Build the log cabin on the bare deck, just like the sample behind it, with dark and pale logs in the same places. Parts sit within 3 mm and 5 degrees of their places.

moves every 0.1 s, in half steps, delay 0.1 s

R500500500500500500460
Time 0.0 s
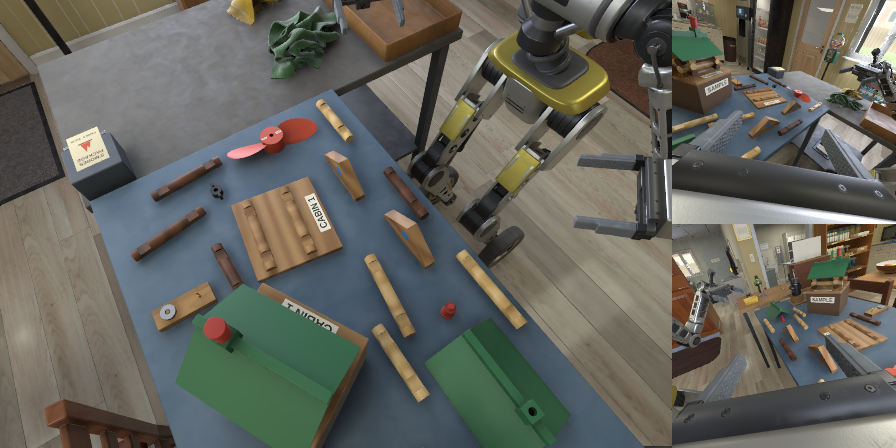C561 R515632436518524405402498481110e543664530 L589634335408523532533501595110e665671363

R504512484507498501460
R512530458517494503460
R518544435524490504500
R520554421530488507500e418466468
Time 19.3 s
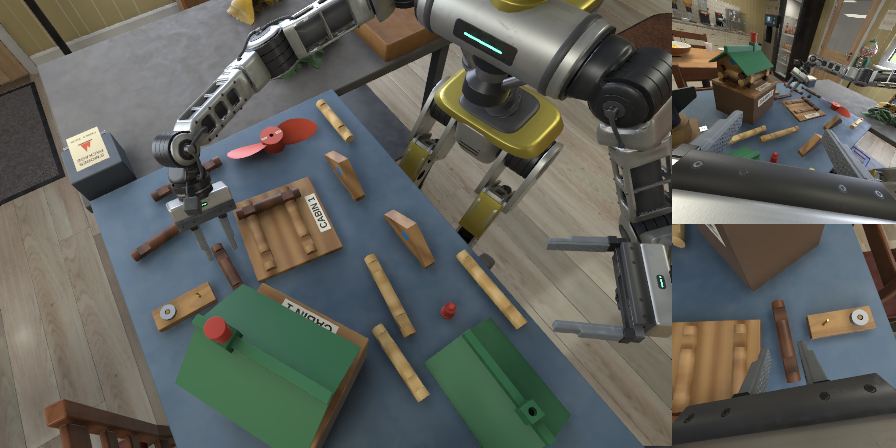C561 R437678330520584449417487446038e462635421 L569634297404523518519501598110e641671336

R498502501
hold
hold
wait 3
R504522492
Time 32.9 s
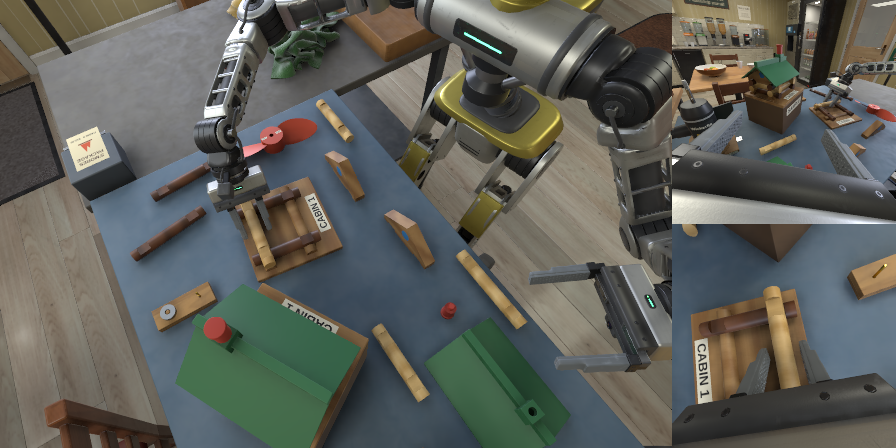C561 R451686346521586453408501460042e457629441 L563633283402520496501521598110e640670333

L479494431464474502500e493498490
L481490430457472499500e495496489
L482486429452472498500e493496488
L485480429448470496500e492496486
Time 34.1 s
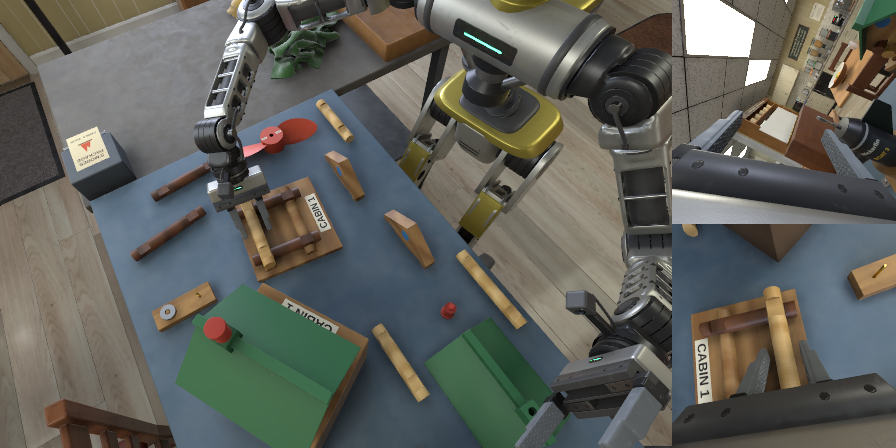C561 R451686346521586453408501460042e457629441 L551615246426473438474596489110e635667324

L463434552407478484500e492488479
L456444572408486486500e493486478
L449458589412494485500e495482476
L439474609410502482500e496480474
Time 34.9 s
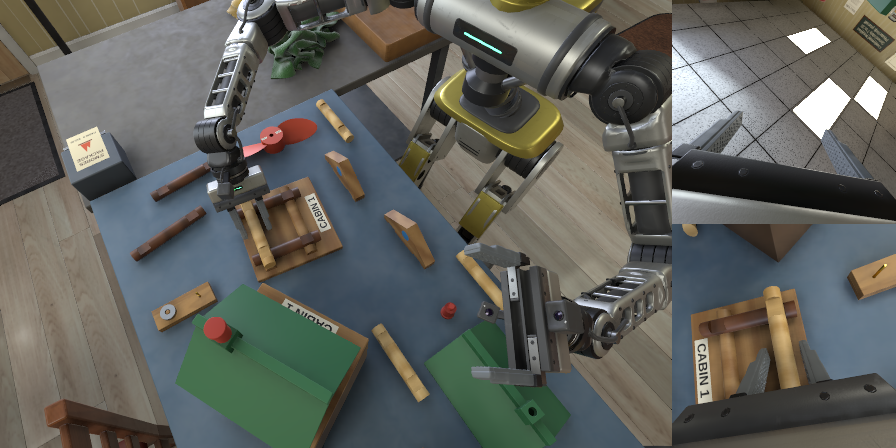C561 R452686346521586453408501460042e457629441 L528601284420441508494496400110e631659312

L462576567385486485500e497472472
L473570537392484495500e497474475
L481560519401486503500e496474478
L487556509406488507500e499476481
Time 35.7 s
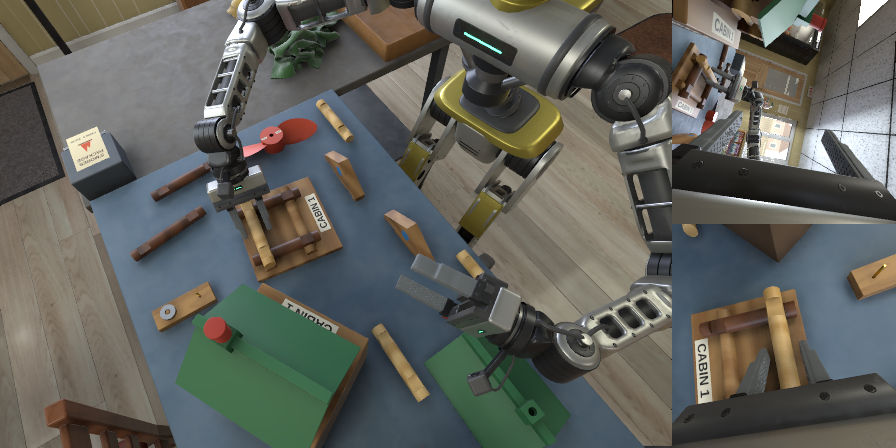C561 R451686346521586453408501460042e457629441 L519630298412494547507400501110e630649304

L506558488423508507500e501480487
L509556486426510507500e499480488
L513552483429514505500e500482490
L516550481434516504500e500482490
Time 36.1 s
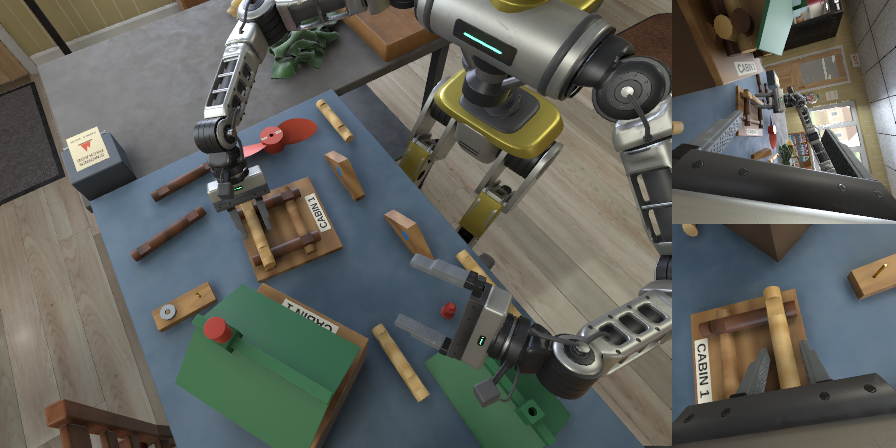C561 R451686346521586453408501460042e457629441 L520641296414515550514414550110e630646302

L517550480438518503500e501484492
L519546479442518502500e502484493
L521540477448518501500e501486494
L521538477453518500500e501486494
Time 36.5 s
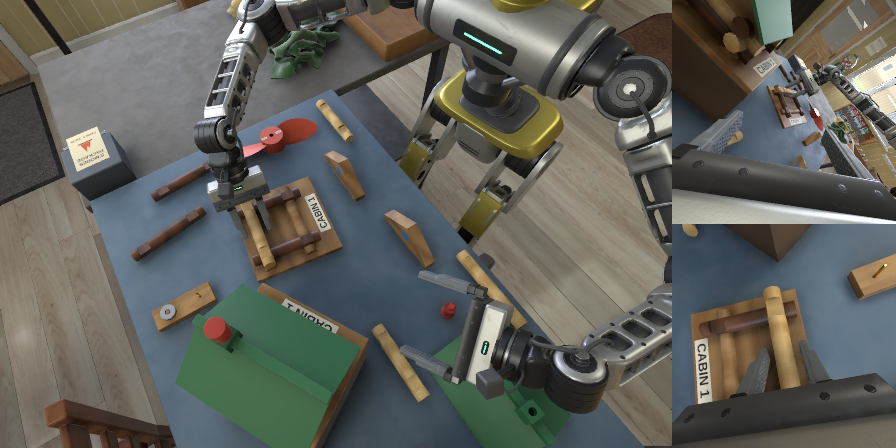C561 R451686346521586453408501460042e457629441 L524652291420536548525448582110e630642300

L521534477458520501500e501488494
L522530479463520500500e501490494
L520526480466516498500e502490496
L518522484472516498500e503490498
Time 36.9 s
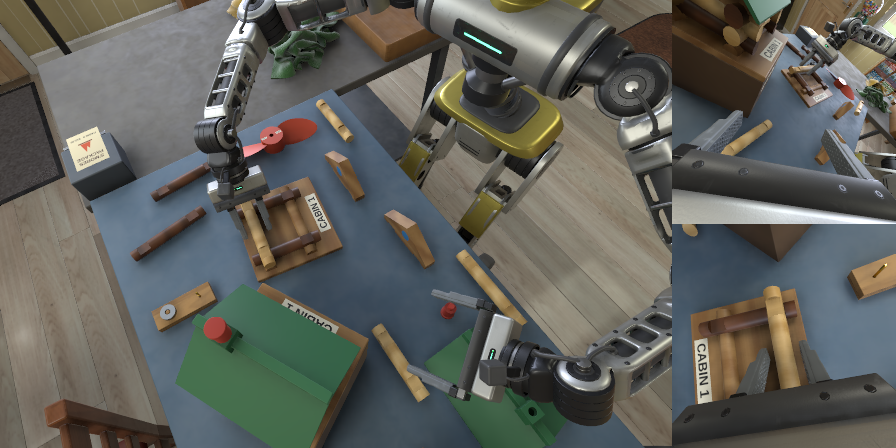C561 R452686346521586453408501460042e457630441 L529660286427552545538477589110e630639299

L517520485474514499500
L515518487479512498500
L513512488484510499500
L510508490489508498500
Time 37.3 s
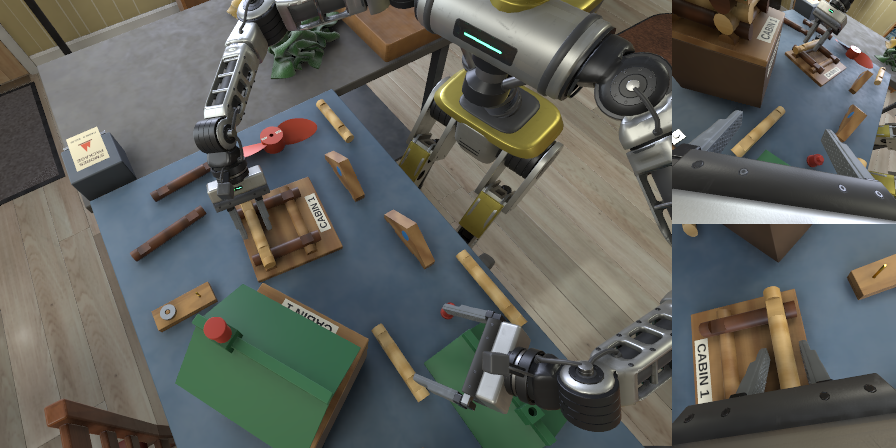C561 R451686346521586453408501460042e457629441 L533664283433562541549496587110e631638298

L505506494492506499500
L503504498
hold
L500500500
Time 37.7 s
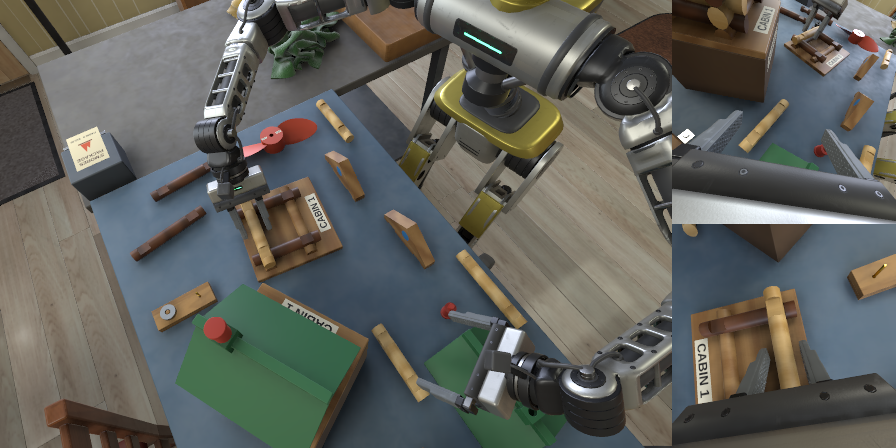C561 R451686346521586453408501460042e457629441 L534666281434564540552500586110e631637298

hold
hold
R509466506
R525436511499498498510
R564442500496496498500
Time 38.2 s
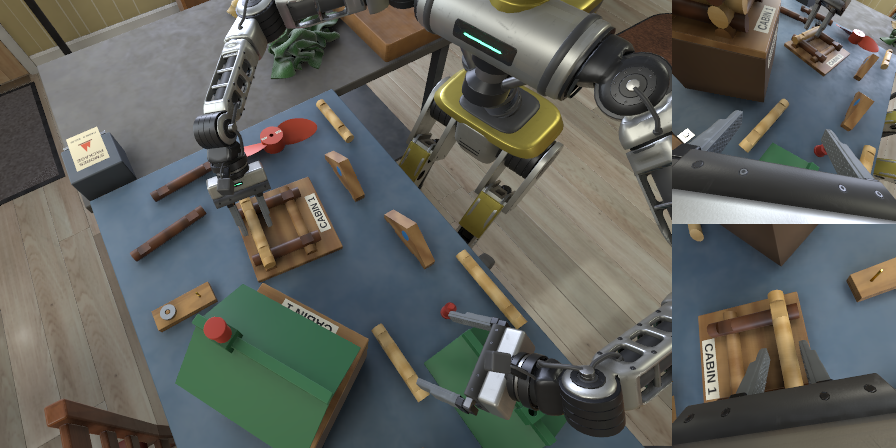C561 R453681347521586453408501460042e457628442 L534666281434564540552500586110e631637298

R601464483496496498500
R619482473496496498500
R624490469496494498500
R624494469496494498500e502500459
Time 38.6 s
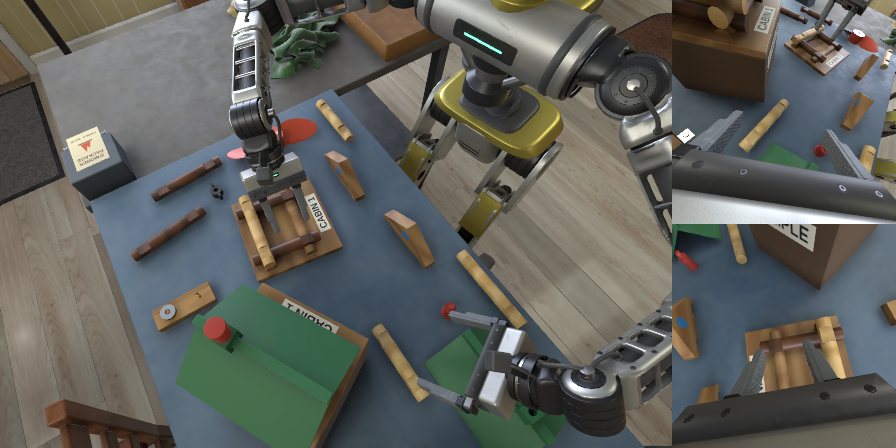C561 R479674342524584451410500456052e457626440 L534666281434564540552500586110e631637298

R622494470496496498500
R622494470498496497500
R622494470498496497500
R620496472496498498500
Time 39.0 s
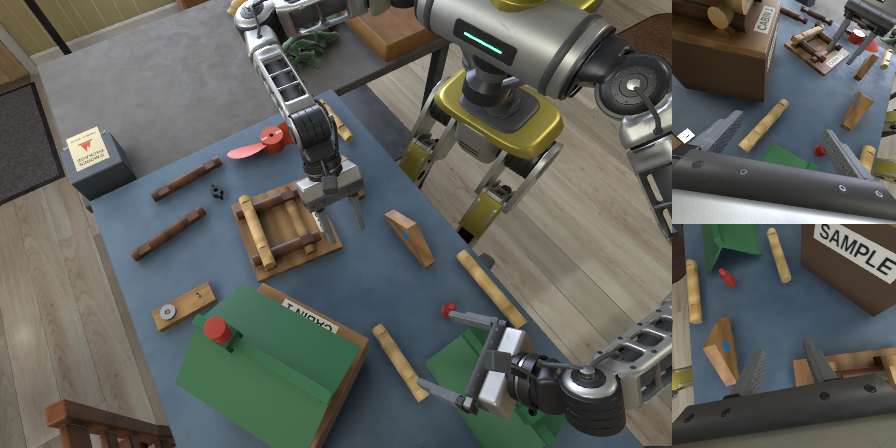C561 R503672336527582450411501454052e458627431 L534666281434564540552500586110e631637298

R620496472496498498500
R622494470496496498500
R622494470496496498500
R622494470496496498500
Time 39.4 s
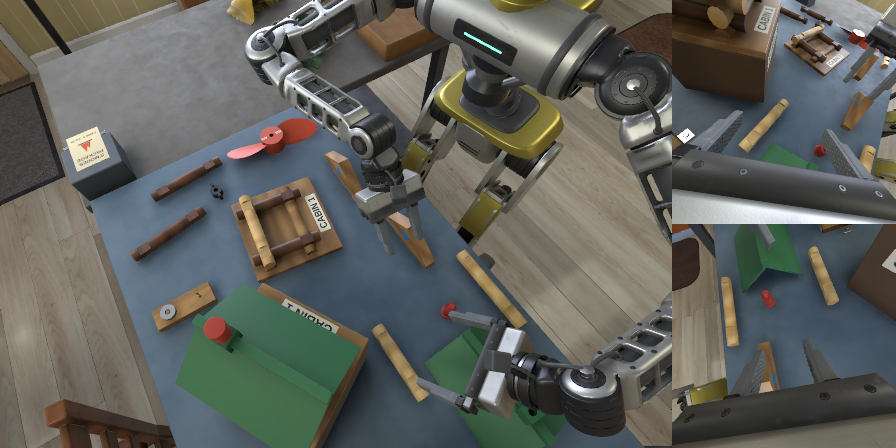C561 R530671329529580448413500451052e464630413 L534666281434564540552500586110e631637298

R619496470496496498500e562508415
R619502470496496498500
R613512472496496498500
R581534483
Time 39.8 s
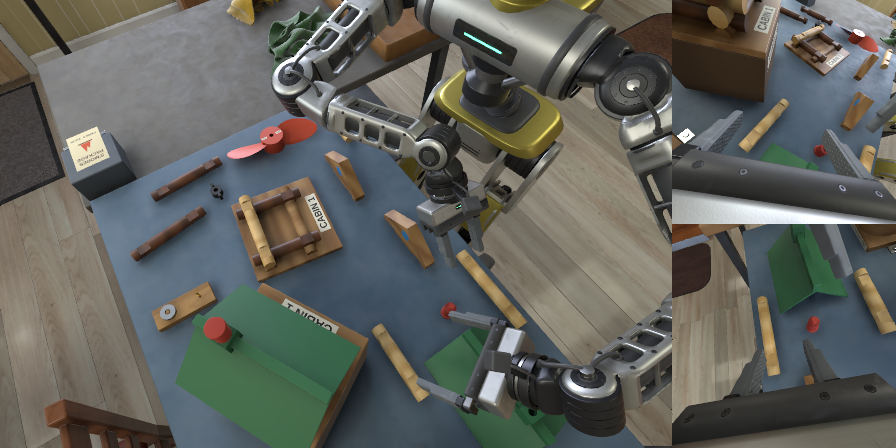C561 R557671322532579447414500449052e478633394 L534666281434564540552500586110e631637298

R546550491
R519536496499500498500
R504512499
hold
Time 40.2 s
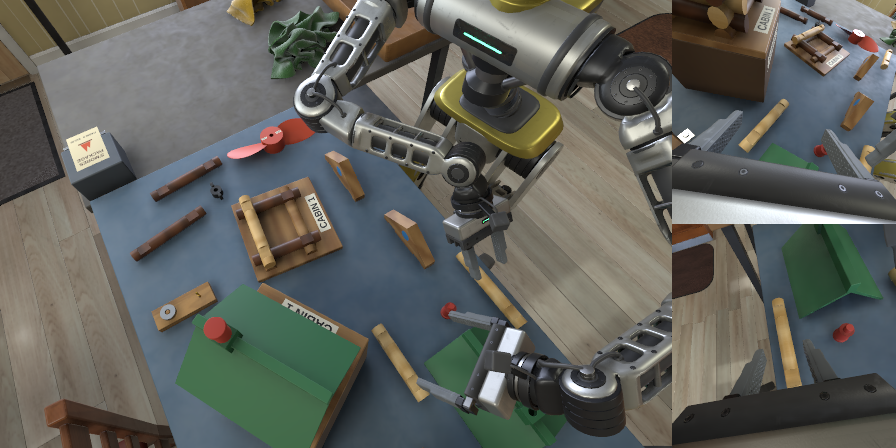C561 R566679320532578446414500448052e488639388 L534666281434564540552500586110e631637298

hold
hold
hold
R505522489
R510544480
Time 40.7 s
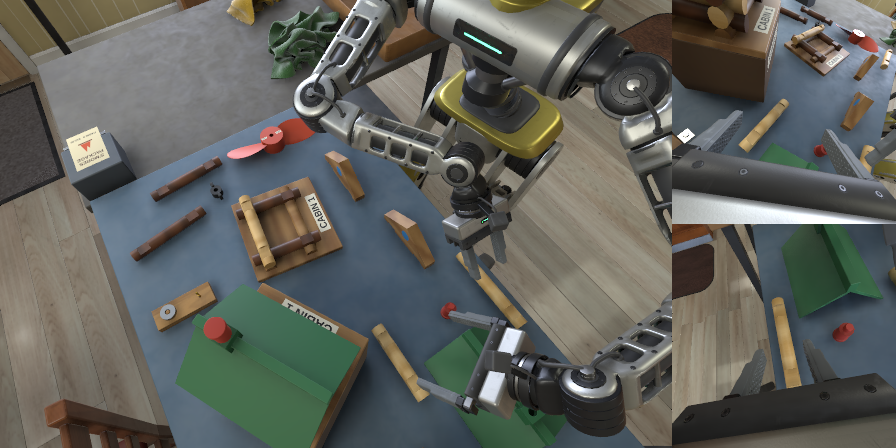C561 R566681319533578446414500448052e488640389 L534665281434564540552500586110e631637298

R513548481
R513542483
R508530487
R504518492
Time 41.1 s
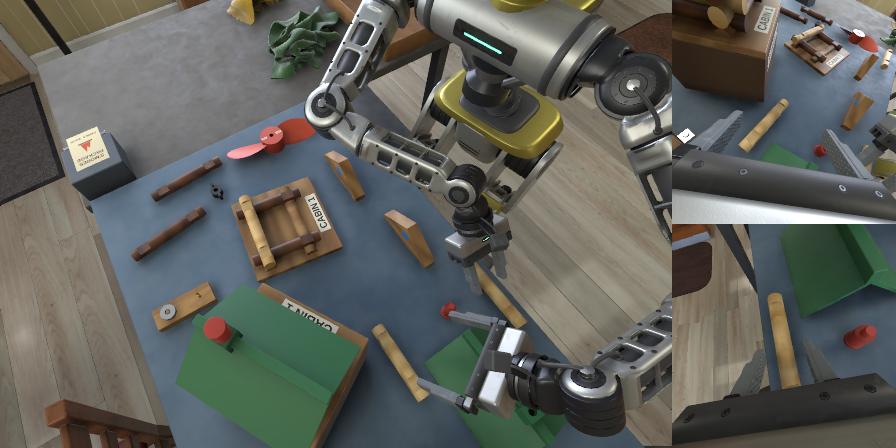C561 R569690315533578446414500448052e493644388 L534666281434564540552500586110e631637298

R502510496
hold
hold
R500500500500500500460
R500500500500500500460
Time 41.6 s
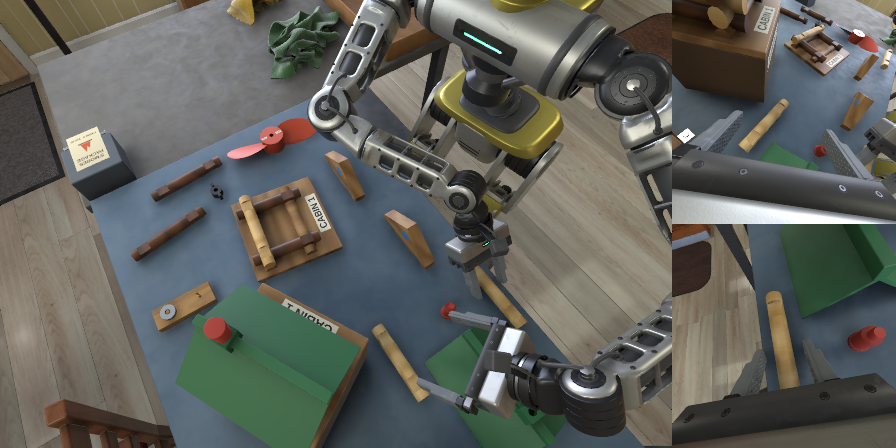C561 R569691315533578446414500448052e493645388 L534666281434564540552500586110e631637298

R500500500500500500460
R500500500500500500477
hold
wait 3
R491470509500502500500
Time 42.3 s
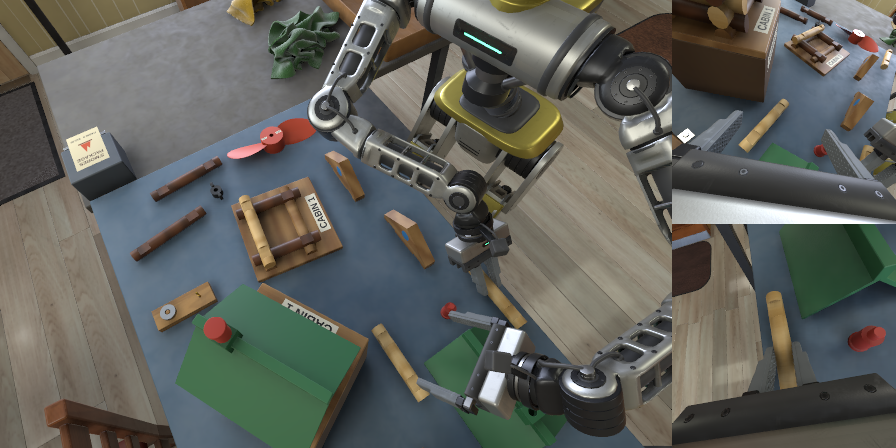C561 R569691315533578446414500448023e493645388 L534666281434564540552500586110e631637298

R480440520500504500500e468470504
R459432539500506500500e449466518
R439436559500510500500e434472538
R428442570500512500500
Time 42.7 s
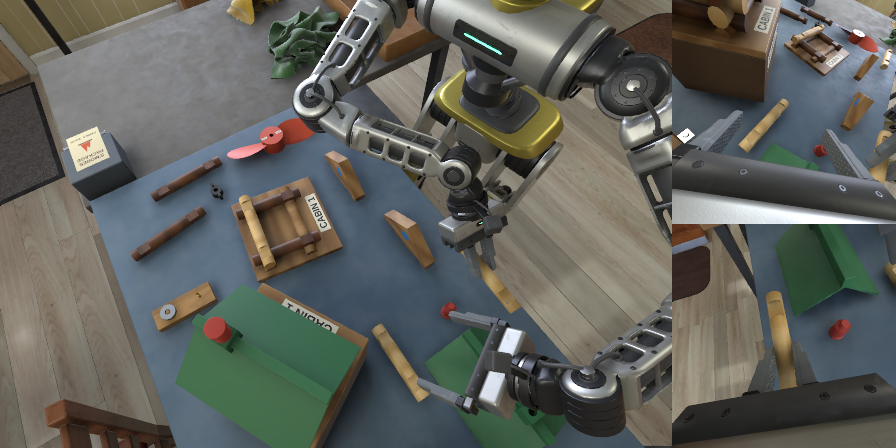C561 R560677323530578444412500453023e483639392 L534666281434564540552500586110e631637298

R422450569500510500500
R413462564503508500500
R402472556503508500500
R394486545e436470599
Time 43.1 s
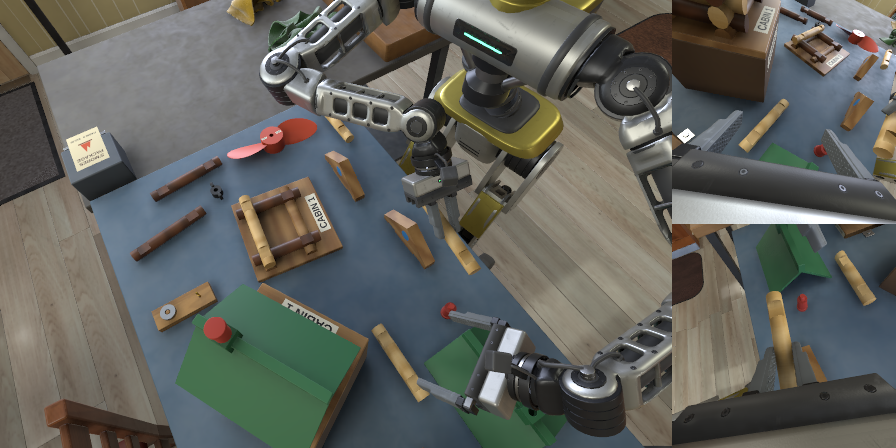C561 R544669336526578443409500458023e471635404 L534666281434564540552500586110e631637298

R390496536500502500500
R386504531
R386508527
R386508524
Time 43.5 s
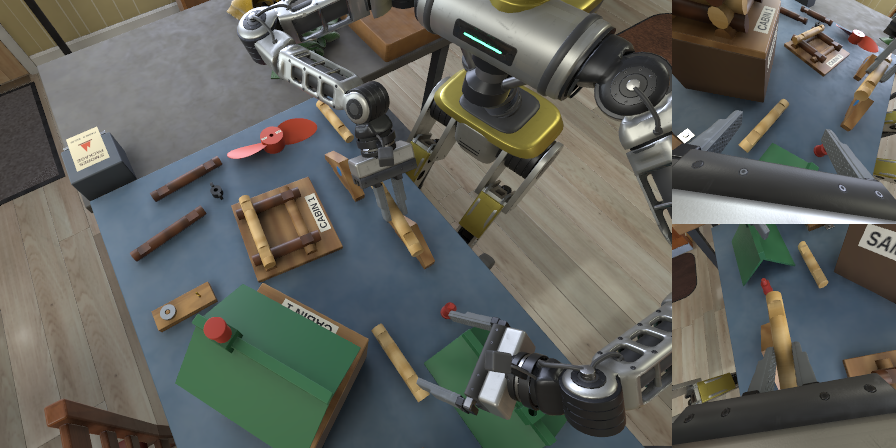C561 R519668344525578443408500460023e459629427 L534666281434564540552500586110e631637298

R386508524
R384508525
R386508524501500502500
R388512523
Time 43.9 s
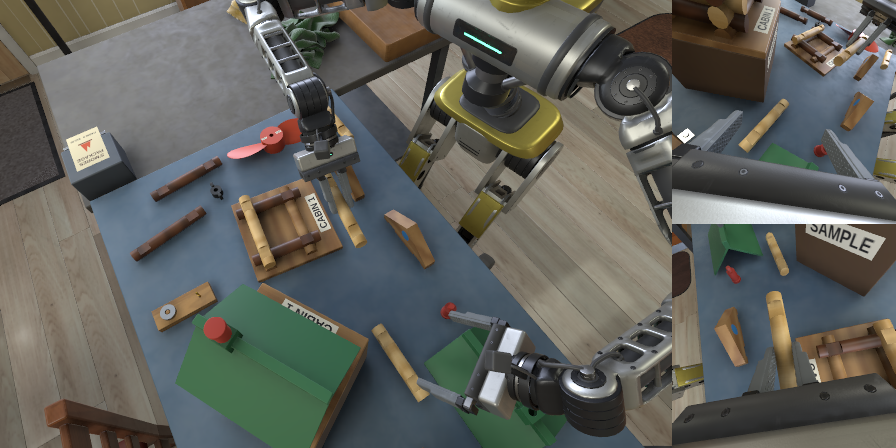C561 R491670351525578443408500460023e457624451 L534666281434564540552500586110e631637298

R395518522e503488542
R420530519
R449536512
R476526505
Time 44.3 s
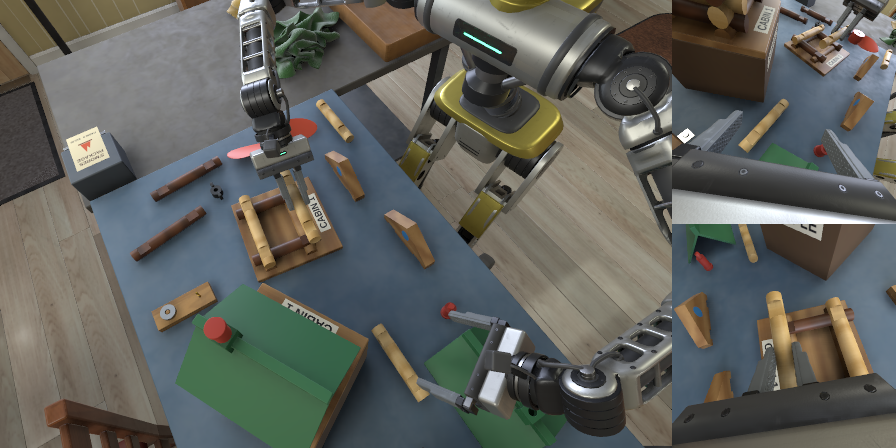C561 R474675355525578443408500460023e457623457 L534666281434564540552500586110e631637298

hold
R502500499
hold
hold
hold
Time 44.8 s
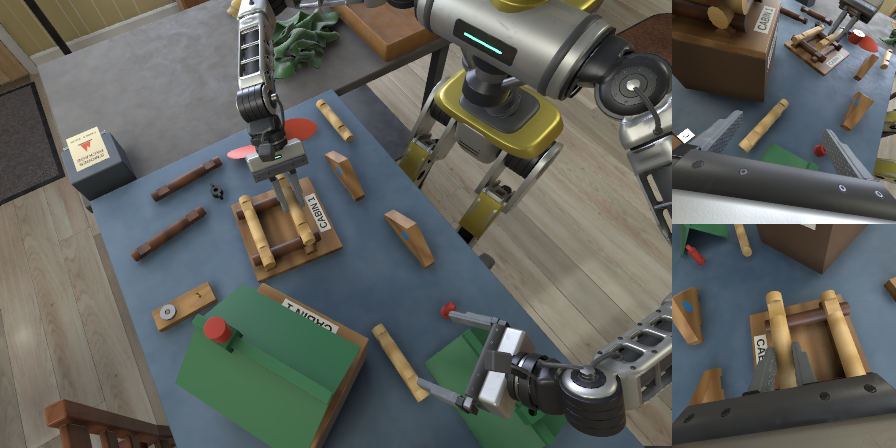C561 R472677355525578443408500460023e458625458 L534666281434564540552500586110e631637298

R500514500
R501528502
R501532502
R500526500
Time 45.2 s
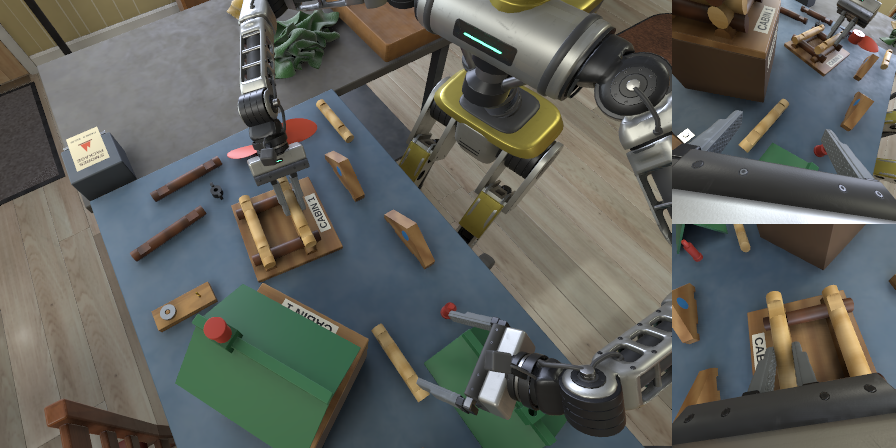C561 R472682355525578443408500460023e458626457 L534666281434564540552500586110e631637298

R500518500
R500514500
R498508501
R498504501500500500519
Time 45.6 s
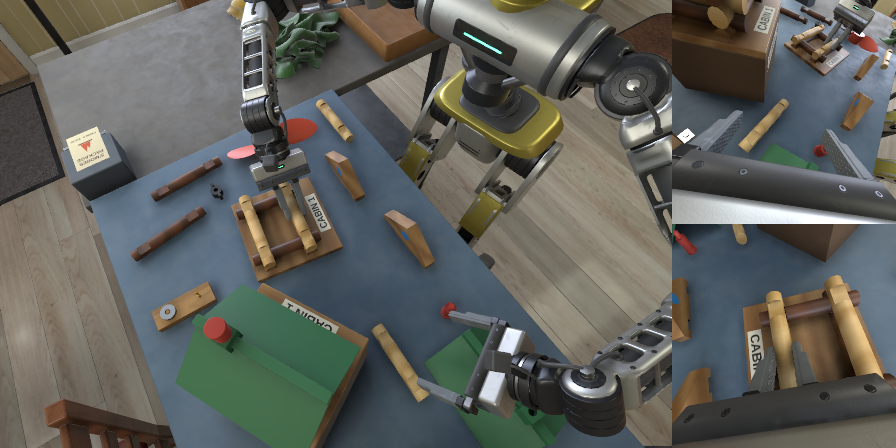C561 R472685355525578443408500460023e458628457 L534666281434564540552500586110e631637298

hold
hold
hold
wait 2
R489468515 L488518494493516490460
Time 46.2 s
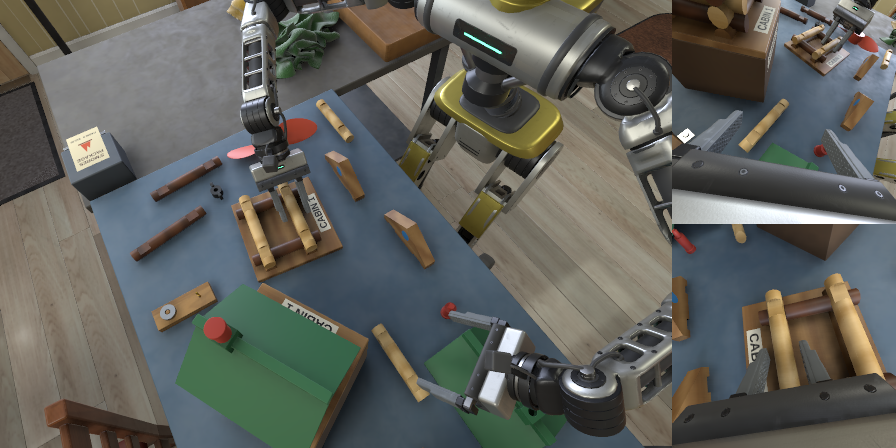C561 R472686355525578443408500460042e458628457 L534666281434564540552500586110e631637298

R470438534503498500500 L476536488484534482460
R441440555507496502500 L468544484481542477460
R419456569508494504500 L469546481477546475480
R408470574508494504500 L471540481477544479500
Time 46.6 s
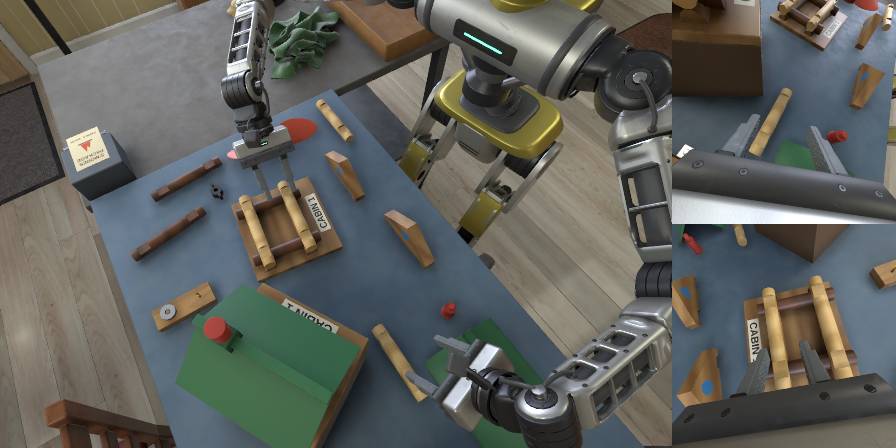C561 R463675364525580446409500458042e459623464 L529674279455577546572500570053e616639295

R402478576510494503500 L477534485479536485500
R402480576510494503500 L486520491486520491500
R405482574508494504500 L495506496495506496500
R418486565508494504500
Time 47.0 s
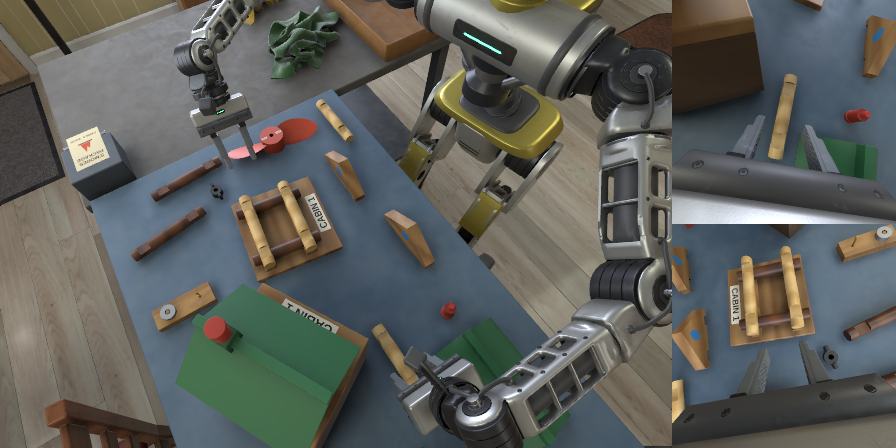C561 R441669382525584452411501454042e461619471 L525679276473586544585500552052e598636294

R436488552506496505500e500484503
R466494528e497486500
R489498508e499498498
hold
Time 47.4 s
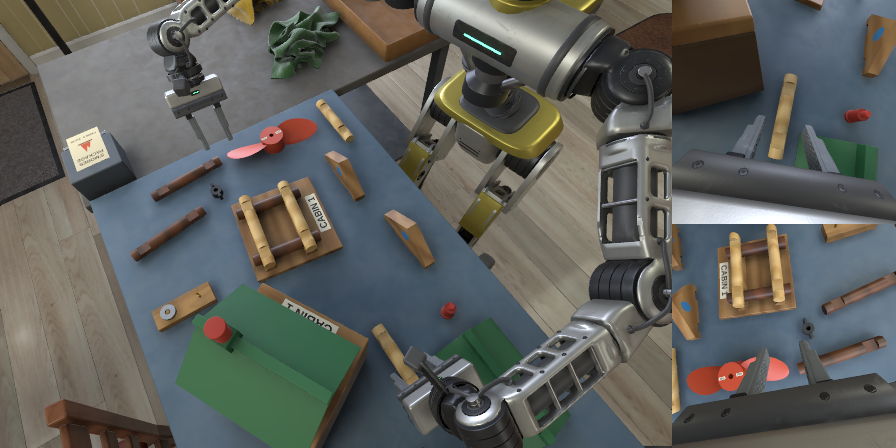C561 R430667391524586456412500452042e461617472 L525679276473586544585500552052e598637294

hold
hold
hold
L494522509
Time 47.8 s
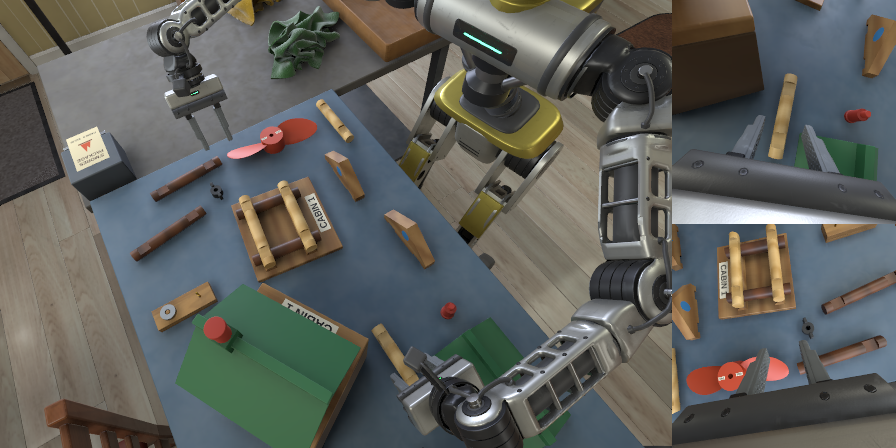C561 R430667391524587456412500452042e461617472 L525679276473586544585500552052e598636294

L489544518
L487548519
L490540517
L492532513
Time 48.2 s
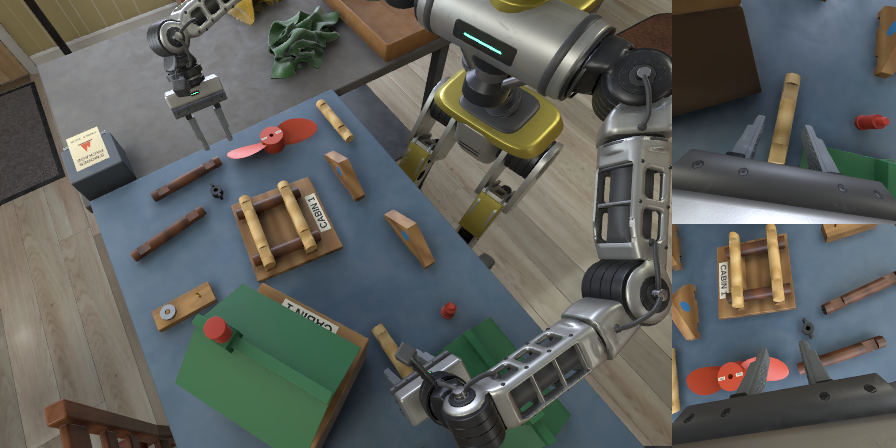C561 R430667391524587456412500452042e461617472 L522689280473586544585500552052e597640296

L494520509
L498510504
L498504501
hold
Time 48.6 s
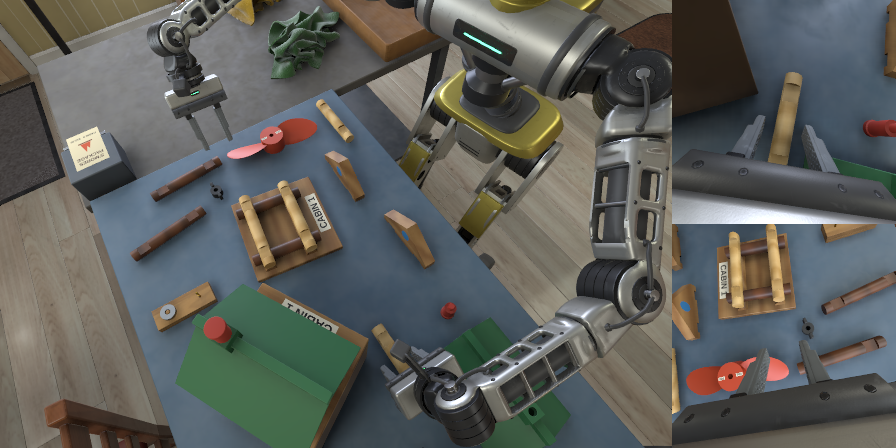C561 R430667391524587456412500452042e461617472 L522692281473586544585500552052e597642296

hold
L502500499500500500460
L502500499500500500460
L500500500500500500465
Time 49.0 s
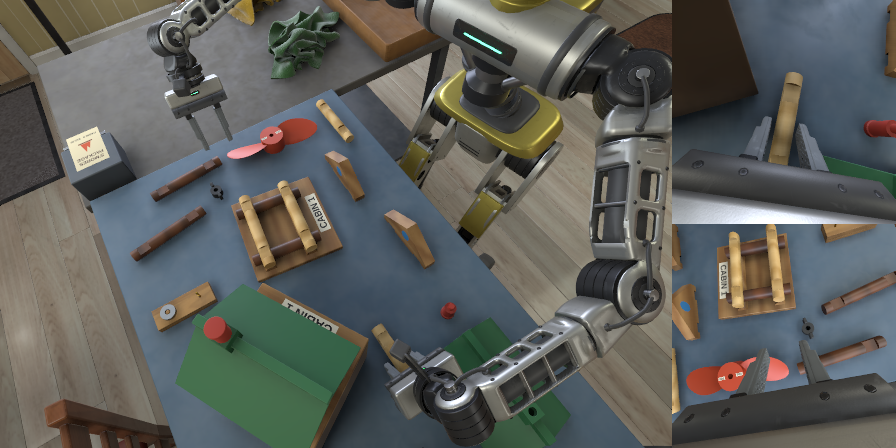C561 R430667391524587456412500452042e461617472 L522692281473586544585500552023e597642296

hold
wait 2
L494472512500482500500
L487448529499466498500
L478454561499456498500
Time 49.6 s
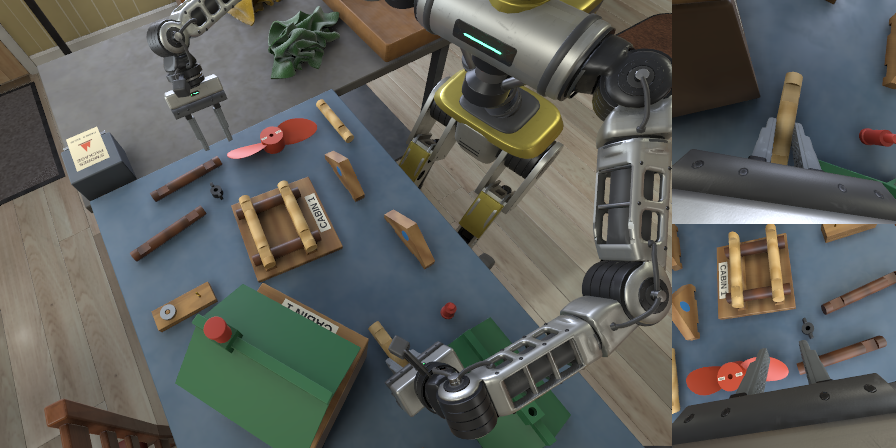C561 R430667391524587456412500452042e461617472 L520688283469586541580500560023e599642296

L466476592499450498500
L461488606498450497500
L457494608498452497500
L449492604500452497500
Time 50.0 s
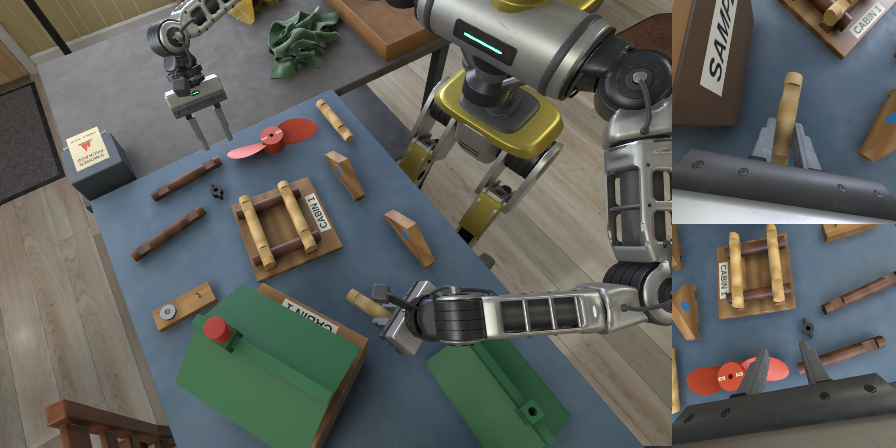C561 R430667391524587456412500452042e461617472 L512683306458588523549501587023e606644297

L438488598502448499500
L424480583501446502500
L411470568501446502500
L403464554501446502500
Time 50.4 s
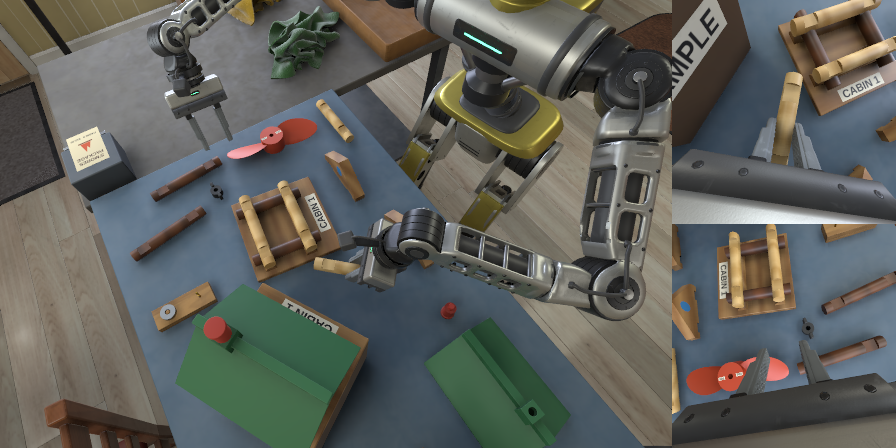C561 R430667391524587456412500452042e461617472 L498679323452588508517500599023e595648300

L399464544500446503500
L398466540498446504500
L402474539499448506500
L427502529501460504500
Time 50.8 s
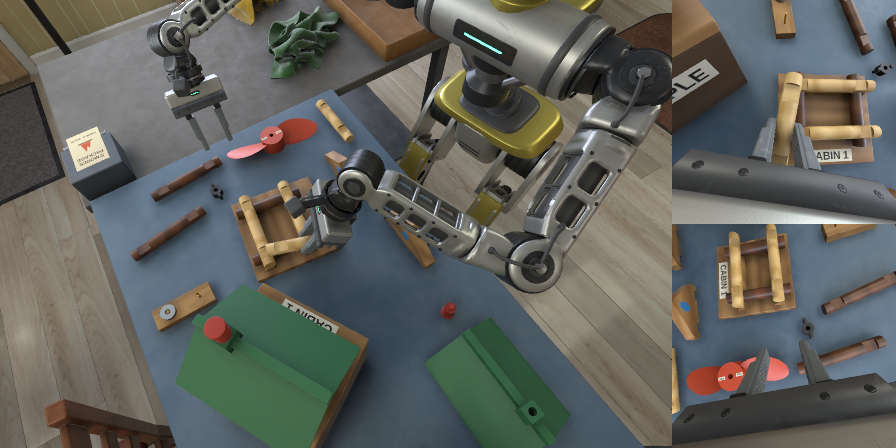C561 R430667391524587456412500452042e461617472 L473671334452586485472500596023e562646314

L453528517500476503500
L479524505500488500500
L496510501500496500500
hold
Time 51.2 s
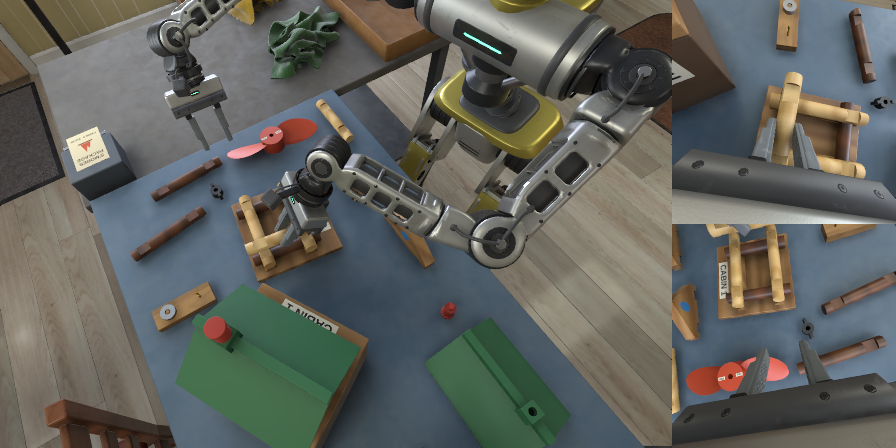C561 R430667391524587456412500452042e461617472 L467675337453586480460500592023e557646320

hold
L501514502
L501528502e505498494
L501530502
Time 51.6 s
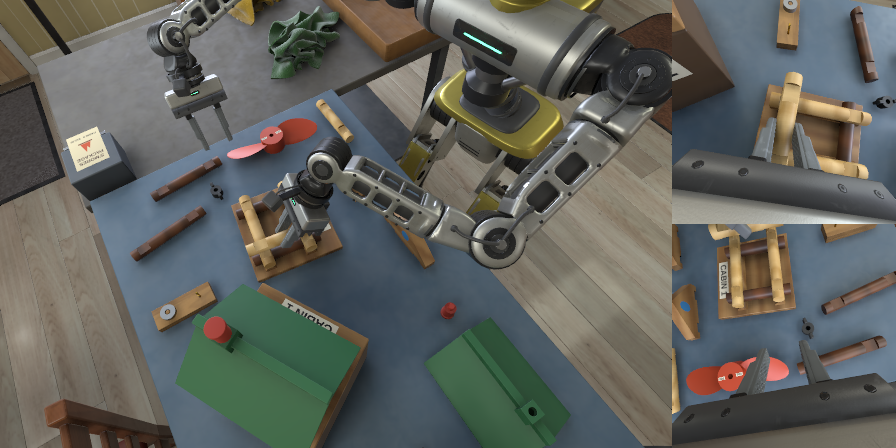C561 R430667391524587456412500452042e461617472 L467677337453586480461500592023e557646320

L502524499
L500520500
L500514500
L500508500
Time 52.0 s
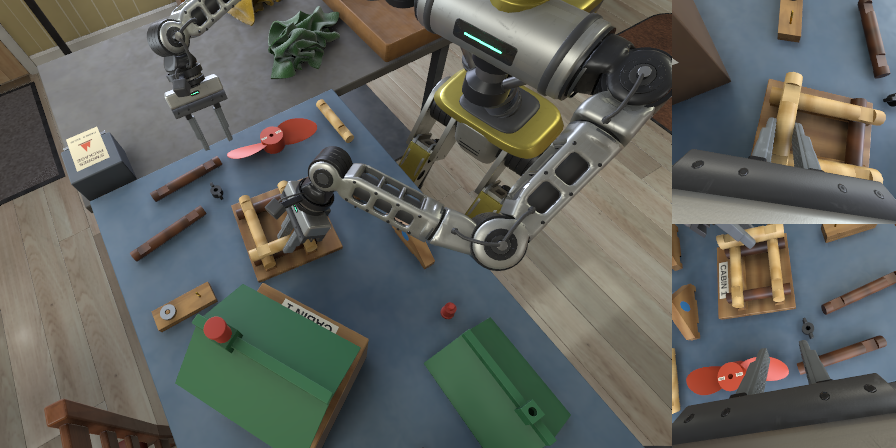C561 R430667391524587456412500452042e461617472 L467683337453586480460500592023e558647320

L500504500500500500519
hold
hold
hold
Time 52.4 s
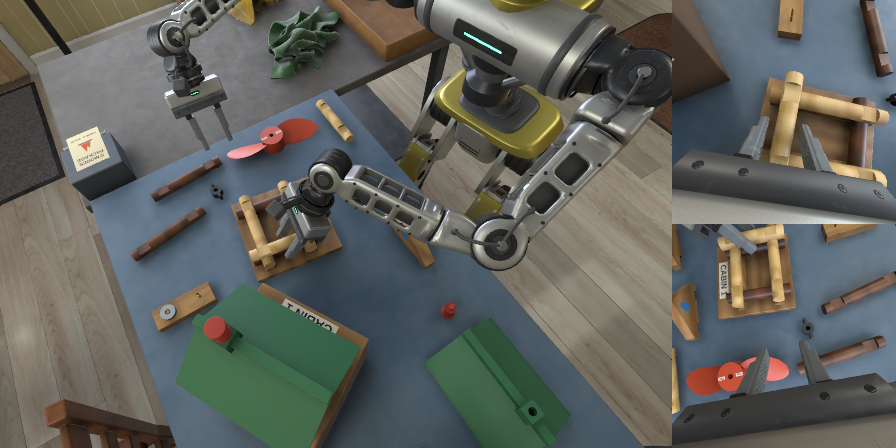C561 R430667391524587456412500452042e461617472 L467683337453586480460500592042e558647320

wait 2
L510470510500514500500
L519442526500528503510
L527444554499540506500
L531462584499550506500
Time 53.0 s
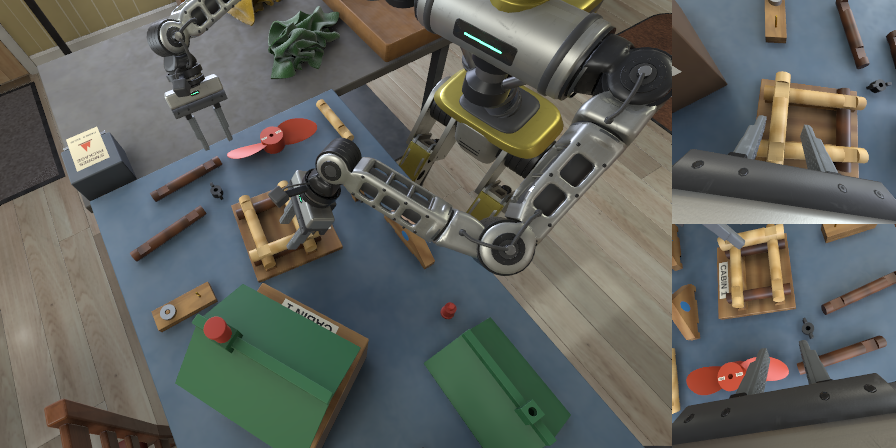C561 R430667391524587456412500452042e461617472 L471674343448585489479500598052e561645316

L533484602501554504500
L531502614501552504500
L532510618501550504500
L532512618501550504500
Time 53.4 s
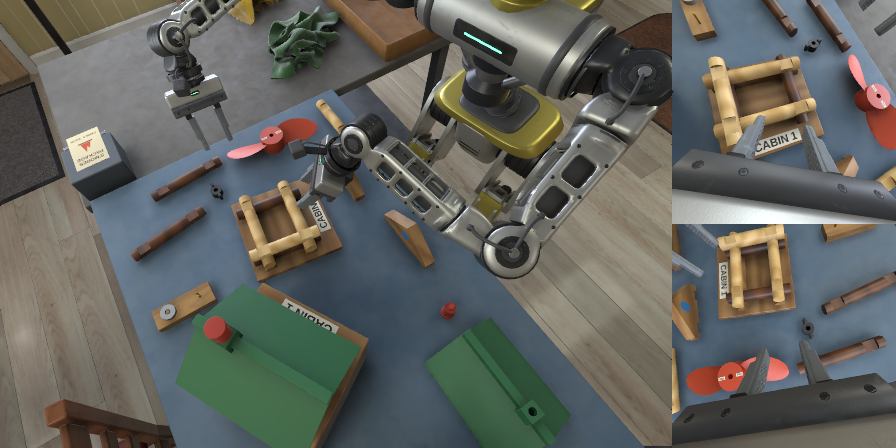C561 R430667391524587456412500452042e461617472 L477672364445583508514500599052e562647316

L531514616502550503500
L532514615502550503500
L533514617504552505500
L535512616504550505500
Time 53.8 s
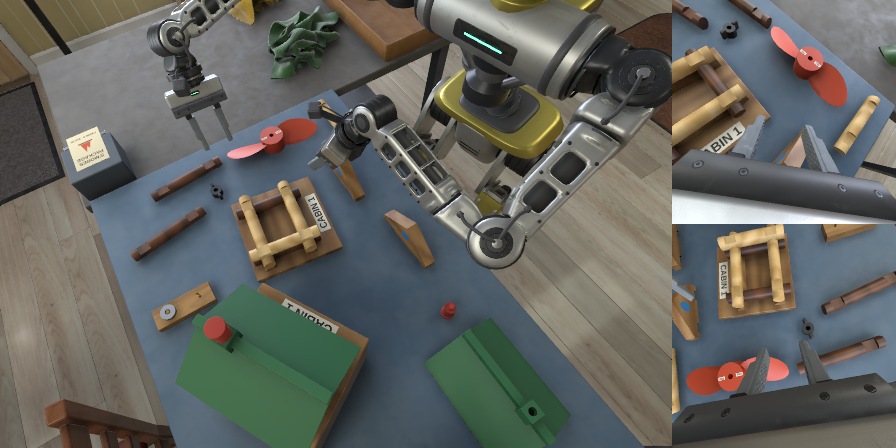C561 R430667391524587456412500452042e461617472 L485675390449581530551500586052e559650321

L535512613505548504500
L534512611504548502500
L530510595504542502500
L523508572504532502500
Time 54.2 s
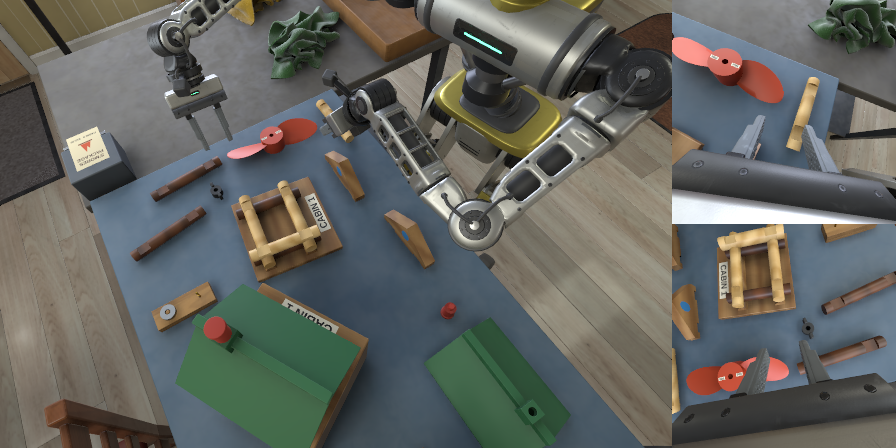C561 R430667391524587456412500452042e461617472 L493678416462579549579500562052e554651329

L514506539501518502500
hold
hold
hold
hold
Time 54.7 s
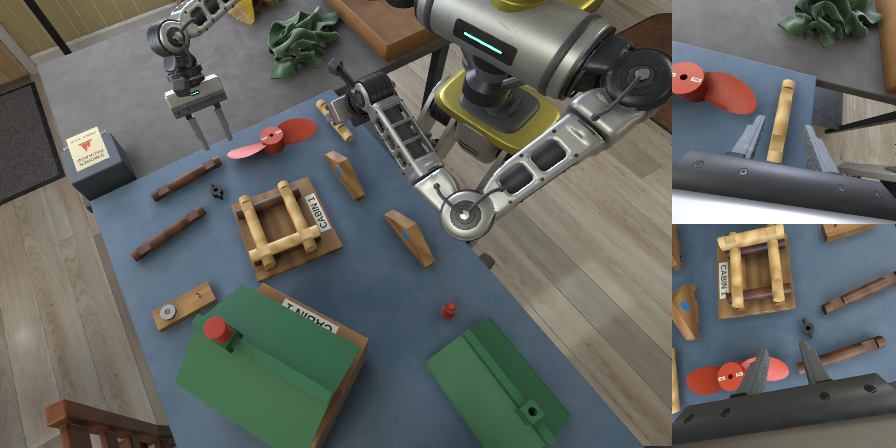C561 R430667391524587456412500452042e461617472 L495679423467578553585500552052e551651334

L493520508
L487542517
L485548521
L489540518
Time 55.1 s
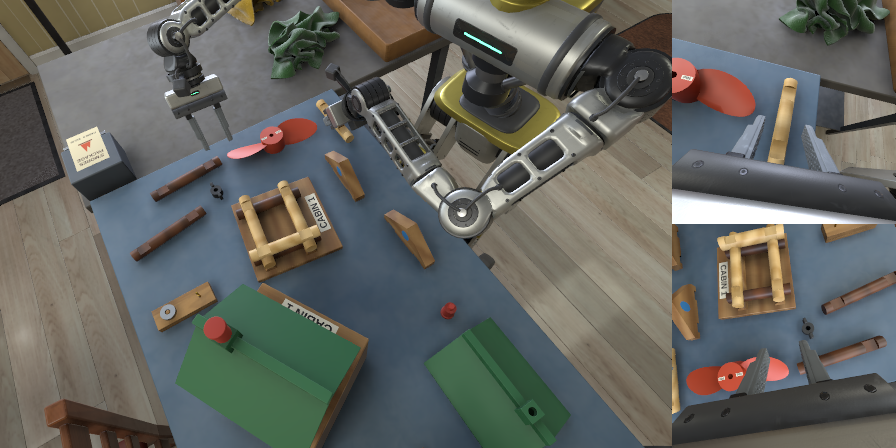C561 R430667391524587456412500452042e461617472 L493685425467578553585500552052e552653336

L492530513
L496520508
L498510504
hold
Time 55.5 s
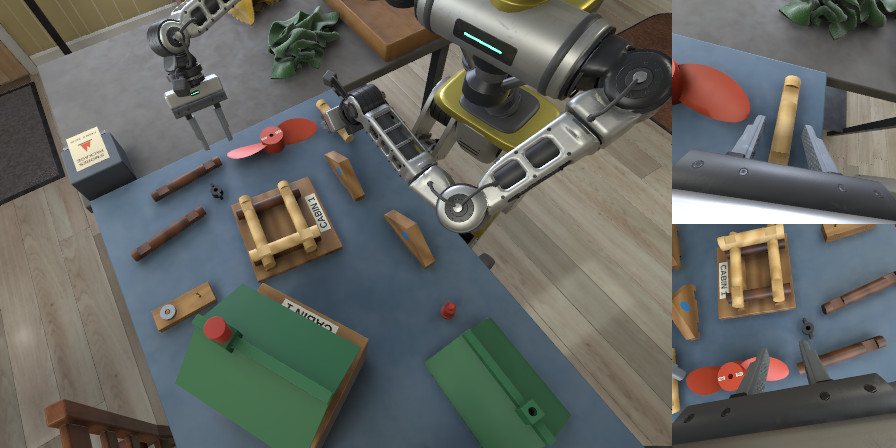C561 R430667391524587456412500452042e461617472 L492691428467578553585500552052e552655340

L498500501
L500500500500500500460
L500500500500500500460
L500500500500500500460
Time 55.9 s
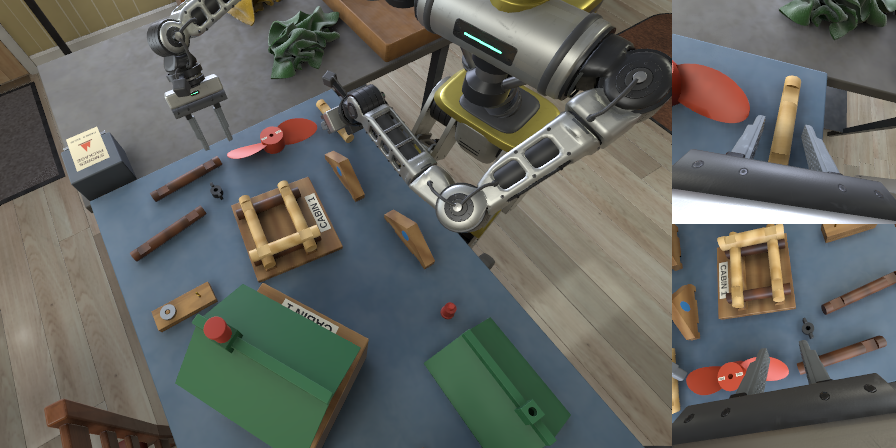C561 R430667391524587456412500452042e461617472 L492691428467578553585500552023e552655340

L500500500500500500477
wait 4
L496462495500492500500
L489426485500480500500
L472420458500464500500
